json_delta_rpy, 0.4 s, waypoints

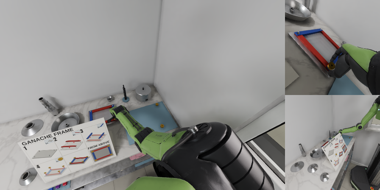R 618 -165 42, 0 0 -100, 100 -2 0, 18, tips 10 24 124, 20 70 126, 7 44 70, -10 41 63. Base. Head -38 48. Camera 112 -49 836, 53 -41 -74, -62 -79 0

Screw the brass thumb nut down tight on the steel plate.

{"arm": {"position": {"x": 0.2, "y": 0.2, "z": 0.2}, "grip": 0.00, "thumb": {"thumb_x": -5.2, "thumb_y": 16.6, "thumb_z": -1.0}, "index": {"index_x": 6.9, "index_y": -16.3, "index_z": -2.5}, "middle": {"middle_x": 0.0, "middle_y": 0.0, "middle_z": -0.4}, "ring": {"ring_x": 0.0, "ring_y": 0.0, "ring_z": -0.4}}}
